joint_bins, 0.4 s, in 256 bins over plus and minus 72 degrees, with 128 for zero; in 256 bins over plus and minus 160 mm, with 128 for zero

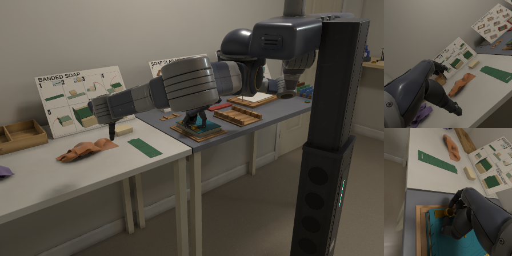R joints 56 52 -92 98 52 -53 0, 491 -111 34, 4 3 -100, 74 67 4, 14, tips 17 26 106, 17 67 108, 7 44 71, -10 40 61, -21 39 55. L joints 98 98 -109 100 0 29 83, 472 362 223, 47 -28 -84, -72 43 -55, 96, tips 15 12 123, 21 -106 124, 4 -106 125, -13 -107 122, -28 -104 102. Torso joints 634. Base. Camera -330 941 583, 58 -73 -38, -79 -62 -2

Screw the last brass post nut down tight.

113 140 137 99 191 112 38 39 128 128 128 128 128 128 128 128 129 128 128 130 128 128 129 128 128 128 128 128 128 128 255 128 128 128 128 128 128 128 128 128 128 128 128 128 128 128 128 128 128 128
